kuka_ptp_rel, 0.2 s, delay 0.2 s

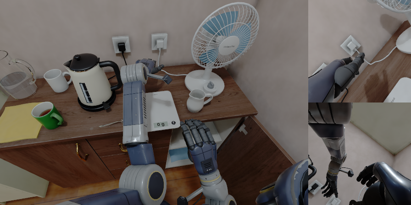R joints 79 -55 -12 115 112 -98 -130, 341 -149 937, 99 13 -7, 5 17 98, 45, tips 15 15 125, 21 76 125, 4 76 125, -12 77 122, -27 78 109. L joints -56 56 49 74 -29 -56 -19, 641 -73 912, 34 -6 -94, -88 34 -34, 0, tips 64 -95 80, 23 -81 105, 5 -84 111, -13 -79 106, -32 -69 92. Torso joints 507. Camera 110 -12 1364, 64 -10 -76, -16 -99 0

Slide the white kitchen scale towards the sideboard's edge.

R: PTP_REL {A1 0.11, A2 0.42, A3 -1.59, A4 -8.20, A5 2.39, A6 -5.02, A7 -9.32}
R: GRIP(33.7)
R: SET_thumb({thumb_x 0.0, thumb_y 2.9, thumb_z -0.5})
R: SET_index({index_x 0.0, index_y -2.7, index_z -0.5})
R: SET_little({little_x 0.0, little_y -1.1, little_z 0.0})
